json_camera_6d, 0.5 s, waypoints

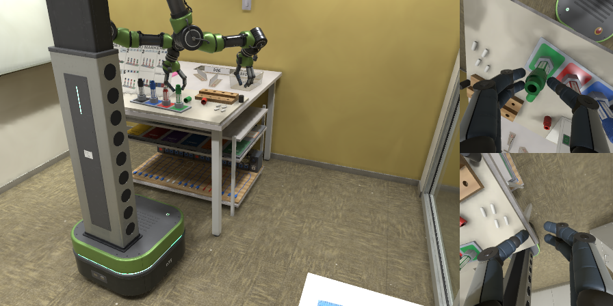R 70 -347 1804, -2 90 45, 75 31 -59, 24, tips 0 -21 145, 12 20 147, -12 20 147. L -272 -341 1901, 23 87 43, -97 19 14, 34, tips 0 26 145, 12 -25 147, -12 -25 147. Base. Camera 1437, 2 -89 -45
{"right": {"position": [0.070, -0.347, 1.804], "rotation": [0.667, -0.323, 0.672, 0.745, 0.308, -0.592], "gripper": 0.024, "thumb": [0.000, -0.021, 0.145], "index": [0.012, 0.020, 0.147], "middle": [-0.012, 0.020, 0.147]}, "left": {"position": [-0.272, -0.341, 1.901], "rotation": [-0.040, 0.449, -0.893, -0.972, 0.191, 0.139], "gripper": 0.034, "thumb": [0.000, 0.026, 0.145], "index": [0.012, -0.025, 0.147], "middle": [-0.012, -0.025, 0.147]}, "base": [0.000, 0.000, 0.000]}

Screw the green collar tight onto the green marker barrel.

{"right": {"position": [0.070, -0.347, 1.805], "rotation": [0.667, -0.323, 0.672, 0.745, 0.307, -0.592], "gripper": 0.024, "thumb": [0.000, -0.021, 0.145], "index": [0.012, 0.020, 0.146], "middle": [-0.012, 0.020, 0.147]}, "left": {"position": [-0.271, -0.340, 1.898], "rotation": [0.916, 0.193, -0.351, -0.392, 0.610, -0.688], "gripper": 0.034, "thumb": [0.000, 0.026, 0.145], "index": [0.012, -0.025, 0.147], "middle": [-0.012, -0.025, 0.147]}, "base": [0.000, 0.000, 0.000]}
